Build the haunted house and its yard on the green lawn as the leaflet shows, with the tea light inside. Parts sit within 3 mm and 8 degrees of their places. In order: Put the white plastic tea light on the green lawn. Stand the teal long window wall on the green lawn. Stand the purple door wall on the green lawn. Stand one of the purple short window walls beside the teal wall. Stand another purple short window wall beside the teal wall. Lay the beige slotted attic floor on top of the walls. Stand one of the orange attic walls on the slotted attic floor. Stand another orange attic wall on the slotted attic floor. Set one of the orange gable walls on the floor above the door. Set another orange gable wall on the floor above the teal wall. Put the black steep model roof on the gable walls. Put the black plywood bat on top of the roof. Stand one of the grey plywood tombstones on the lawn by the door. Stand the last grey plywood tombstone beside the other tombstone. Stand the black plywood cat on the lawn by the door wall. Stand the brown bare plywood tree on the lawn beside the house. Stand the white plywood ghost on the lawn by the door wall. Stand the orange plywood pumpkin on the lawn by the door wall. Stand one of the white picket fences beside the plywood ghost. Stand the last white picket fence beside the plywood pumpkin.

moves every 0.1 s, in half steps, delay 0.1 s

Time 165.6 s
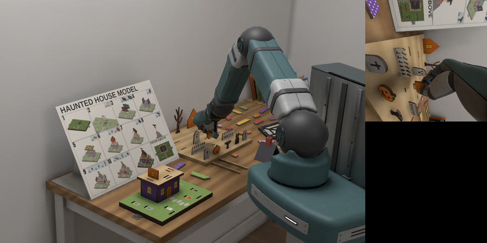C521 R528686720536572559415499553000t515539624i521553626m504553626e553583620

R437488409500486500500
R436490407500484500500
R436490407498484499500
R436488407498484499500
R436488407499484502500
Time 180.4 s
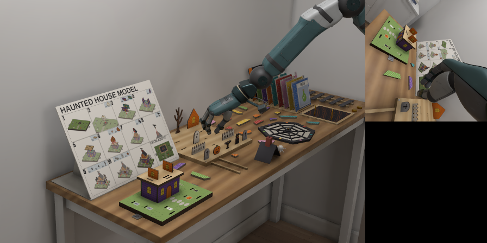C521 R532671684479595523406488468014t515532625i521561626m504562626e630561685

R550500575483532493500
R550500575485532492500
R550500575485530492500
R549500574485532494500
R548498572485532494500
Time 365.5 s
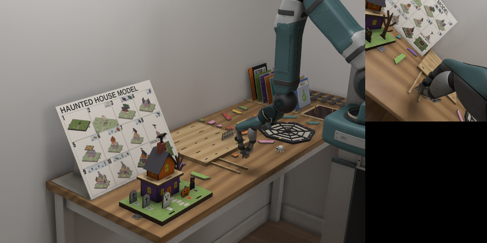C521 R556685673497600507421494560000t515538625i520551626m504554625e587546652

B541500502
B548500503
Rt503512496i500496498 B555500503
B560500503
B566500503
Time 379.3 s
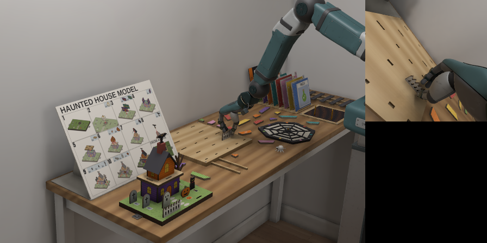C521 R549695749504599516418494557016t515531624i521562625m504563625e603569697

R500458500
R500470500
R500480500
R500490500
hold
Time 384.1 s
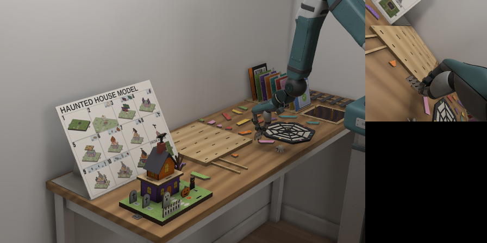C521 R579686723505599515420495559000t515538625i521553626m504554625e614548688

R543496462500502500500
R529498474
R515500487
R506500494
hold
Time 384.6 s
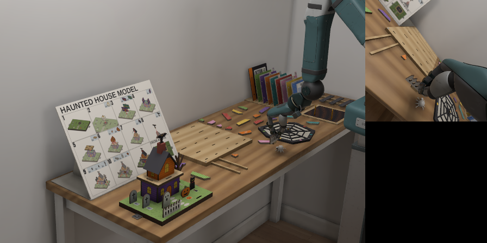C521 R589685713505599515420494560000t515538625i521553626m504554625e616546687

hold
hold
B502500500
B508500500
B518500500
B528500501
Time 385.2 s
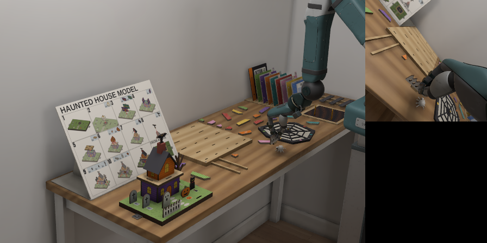C521 R589685712505599515420495560000t515538625i521553626m504554625e615546686

B537500502
B545500503
B553500504
B560500504
B565500504
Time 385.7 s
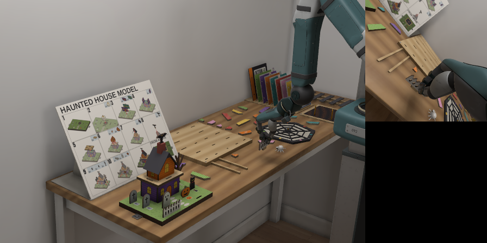C521 R576685697505599515420495560000t515538625i521553626m504554625e602546670

R500500500 B569500504
B572501505
B574501505
B574501504
B572500502
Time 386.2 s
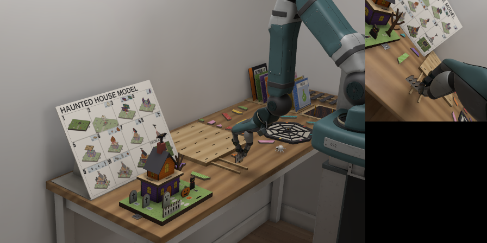C521 R552685667505599515419495558000t515538625i521553626m504554625e579546642

B570500503
B566500503
B561500504
B555500503
B548500503
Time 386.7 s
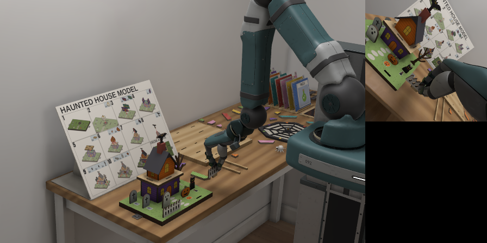C521 R530685639505599515418495557000t515538625i521553626m504554625e557546614

B540500503
B531500502
B521500501
B511500501
hold
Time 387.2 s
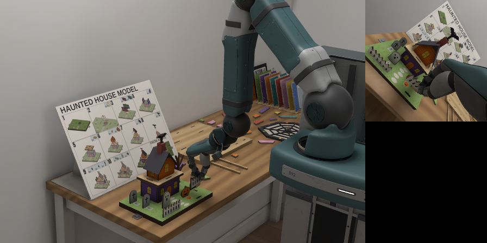C521 R518685623504599516418495557000t515538625i521553626m504554625e545546598

hold
hold
hold
hold
R506512508499506503500
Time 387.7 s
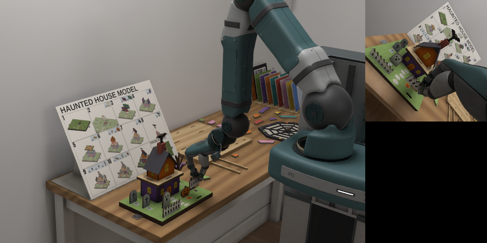C521 R517685622504599515418495557000t515538625i521553626m504554625e545546597

R513526516500510504500
R516534519498512505500
R514534518500512504500
R510528511500508504500
R505522504
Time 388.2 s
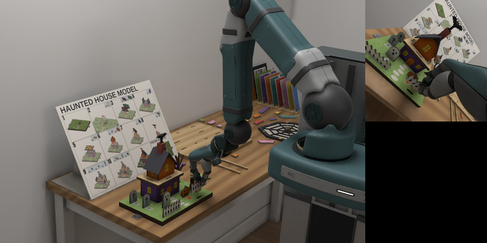C521 R520691626502599514423493563000t515539625i521553626m504554625e543552603

R501514502
hold
R500502500
Ri500493497m500497498
hold
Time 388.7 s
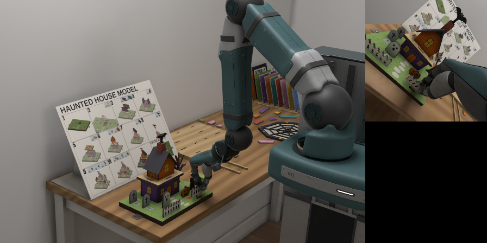C521 R521694626501599515424492564000t515538625i521552626m504554625e542556606

hold
R500502500
R502504499501500502500
R502508499
R502510499
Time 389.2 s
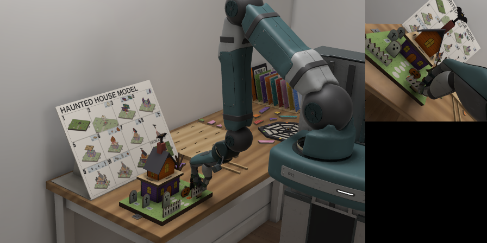C521 R521695626501599515424491564000t515539625i521553626m503554625e541556606

R500510500
R500510500
R500510500
R500510500
hold
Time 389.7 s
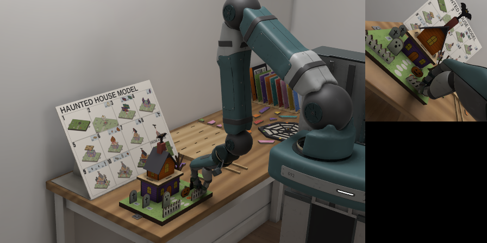C521 R521697626501599515424491564000t515539625i521553626m503554625e540559607

hold
hold
hold
Rt501505499i500496499m500499500
Rt500501500i500499500m500499500
Rt500498500i500502500m500502500
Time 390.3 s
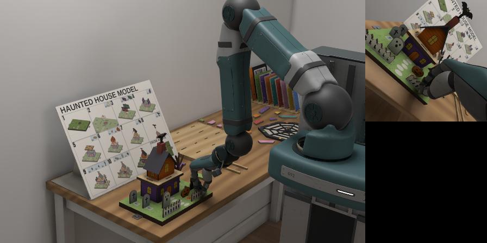C521 R521698626501599515424491564000t515538625i521553626m503554625e540560608

Rt500496500i500504500m500504500
Rt500493499i500512500m500508500
Rt500495499i500508499m500506500
Ri500504499m501503500
Rt501500500
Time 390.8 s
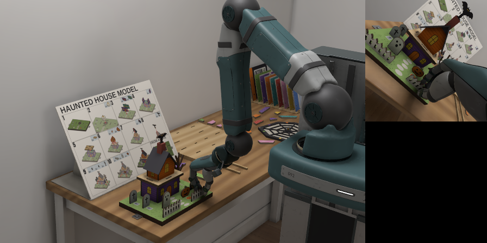C521 R521698626501599515424491564014t514532624i521562626m503561625e540560608

R500490500
R501472502i500499500
R502458499
R502454499500500500500
R500460500
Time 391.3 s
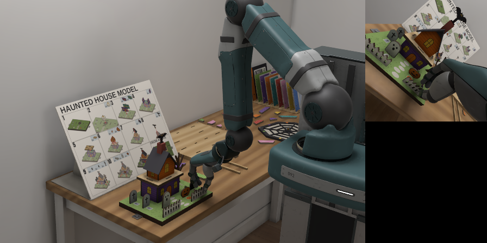C521 R521693626501599515424491564014t515532624i521561625m504562625e542555605

R500472500
R500484500
hold
hold
R500500500
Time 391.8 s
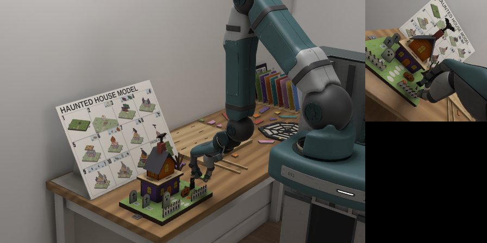C521 R521687626501599515424491564014t515532624i521561625m504562625e546549602

hold
R504492503t500488500i500513500m500512500
R509478509499504498500t500477500i500523500m500522500
R518462518495508496500
R532450531492512493500m500512500
R536450535492514493500m500504500
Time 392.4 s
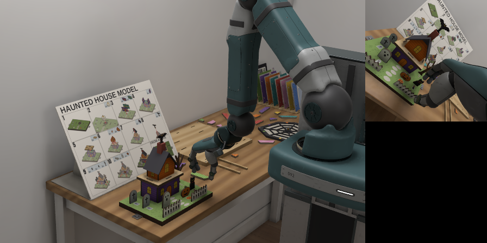C521 R522683628502599514425493566052t515514625i521581625m504580625e549544599

R533460533492514493500
R524472524493510495500
R515482517
R510490511499504498500
hold
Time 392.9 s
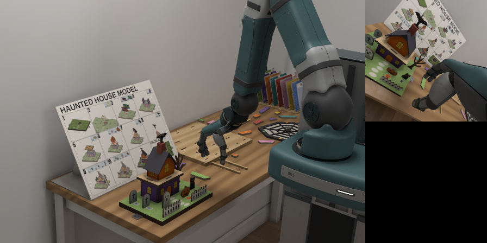C521 R529673634508599507432500573060t515509624i521584625m504584625e560535594

hold
hold
hold
hold
hold
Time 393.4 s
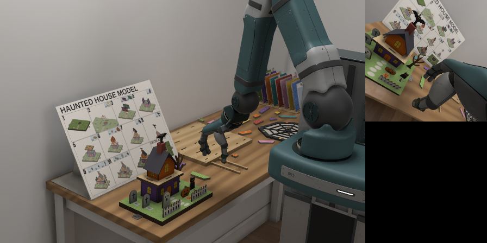C521 R530673635508599507432501574060t515509624i521584625m504584625e561535594

hold
hold
hold
hold
hold
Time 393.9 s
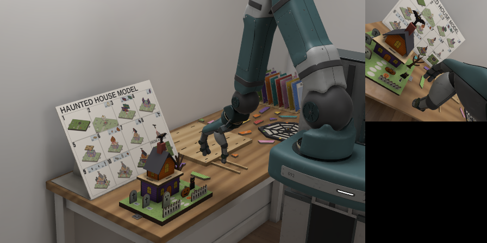C521 R530673635508599507432501574060t515509624i521584625m504584625e561535594

done
